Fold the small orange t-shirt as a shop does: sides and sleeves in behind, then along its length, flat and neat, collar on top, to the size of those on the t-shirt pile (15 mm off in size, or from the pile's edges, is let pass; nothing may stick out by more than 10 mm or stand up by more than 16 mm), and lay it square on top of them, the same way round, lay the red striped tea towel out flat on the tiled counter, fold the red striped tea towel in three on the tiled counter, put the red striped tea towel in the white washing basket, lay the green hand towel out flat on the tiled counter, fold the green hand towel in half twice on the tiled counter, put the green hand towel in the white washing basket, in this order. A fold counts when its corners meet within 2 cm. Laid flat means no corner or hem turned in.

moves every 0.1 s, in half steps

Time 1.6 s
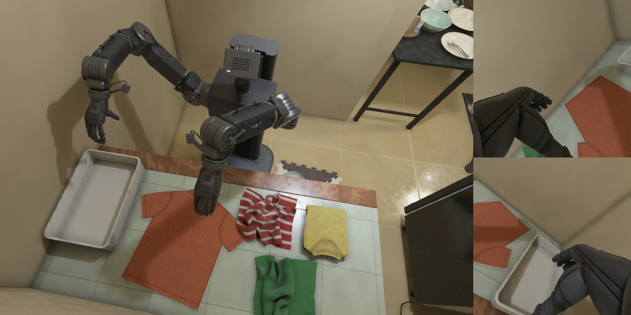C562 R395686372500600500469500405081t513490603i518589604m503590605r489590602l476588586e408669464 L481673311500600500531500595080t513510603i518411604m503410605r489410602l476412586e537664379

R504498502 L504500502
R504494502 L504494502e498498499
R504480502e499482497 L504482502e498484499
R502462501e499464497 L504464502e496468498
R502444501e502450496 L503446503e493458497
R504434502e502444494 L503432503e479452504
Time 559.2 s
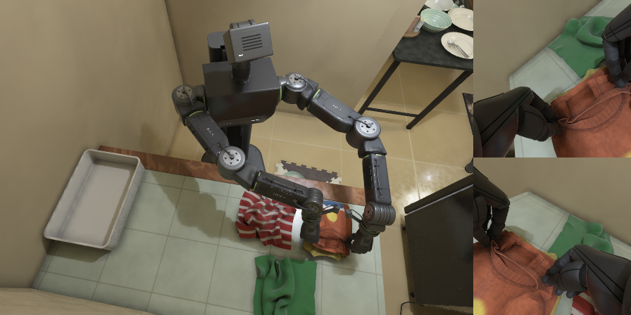C562 R577746298531594515484521404000t513544603i519541605m502544607r490538603l476540592e498697348 L607745292496598521512479597000t512467605i518457606m504458606r489461603l477460592e616695380

Ri497486493
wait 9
R496492498t502518490i497488494m501490494r499503500l500503501
R496486494t501499499i498500499m500502498r499510501l498511502
R495480491t500479502i498515501m501513498r499517501l499520501
R494476493497502501500t500476502i499519500m501513499r500516500l501519499
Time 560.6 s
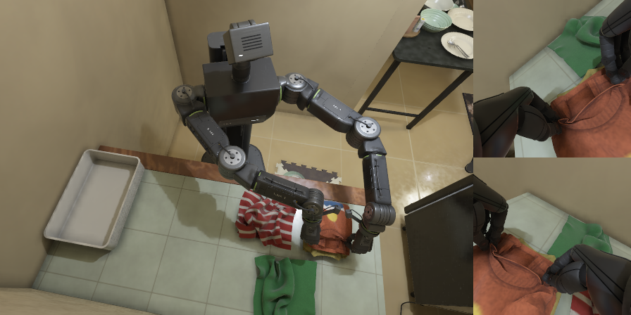C562 R577745298531594515484521404000t513544602i519544605m502547607r489545603l475547593e498696348 L607745292496598521512479597000t512467605i518457606m504458606r489461603l477460592e616695380

R495478496495500502500t502473502i500515500m501514499r501510499
R496480500492498503500t500486500i500508499m501508499r501509499l501506499
R497482503491496505500t500494500i499503500m501504499
R496482505491496505500t500499500
R498484506489494506500r500501500
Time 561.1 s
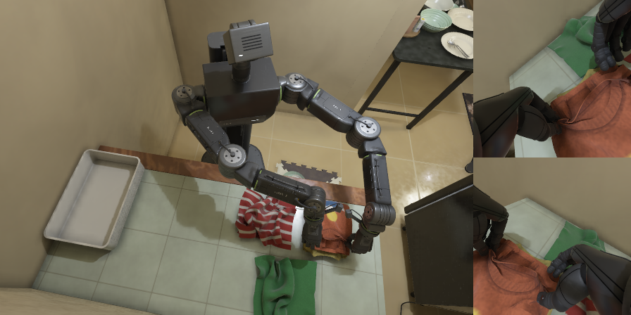C562 R577741297528595511485516402033t513516604i518561605m504562605r490562602l476563592e498694349 L607745292496598521512479597000t512467605i518457606m504458606r489461603l477460592e616695380

R498486506489494506500
R497486507489494506500
R496488509489496506500
R496488509489496506500
R497492512491496505500
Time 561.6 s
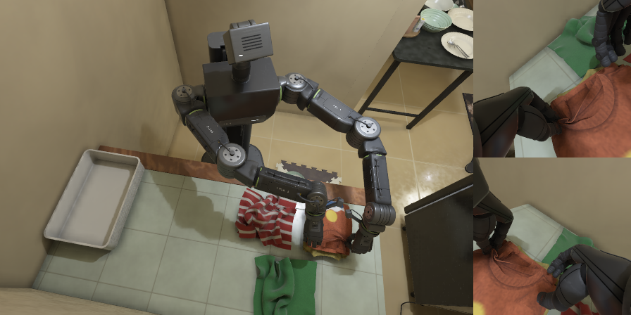C562 R576738297523597504488507401033t513517604i517561605m504562605r490562602l476563592e498692348 L607745292496598521512479597000t512467605i518457606m504458606r489461603l477460592e616695380

R496492514491494505500
R496494514491494505500
R496496514491496505500
R497496512494498504500
R498498510495498502500e506492502
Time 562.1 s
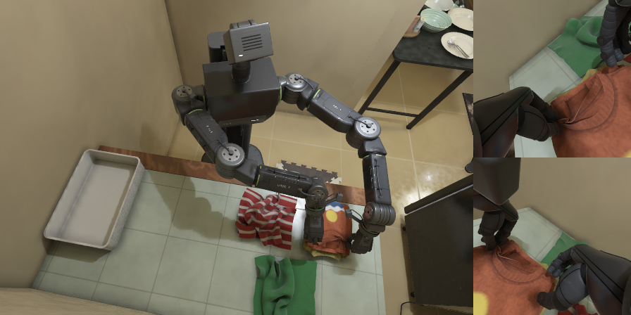C562 R576737299520598499491501400033t513517604i517561605m504562605r490562602l476563592e496691347 L607745292496598521512479597000t512467605i518457606m504458606r489461603l477460592e616695380

hold
hold
hold
hold
R495500496
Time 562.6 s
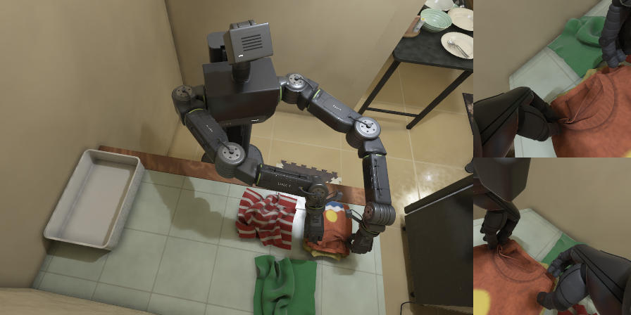C562 R576738300519598498492499400033t513517604i517561605m504562605r490562602l476563592e496689347 L607745292496598521512479597000t512467605i518457606m504458606r489461603l477460592e616695380

R496504489497502501500
R496510485497502503500
R494512482494504504500
R495514481494504504500
R493514480494504504500
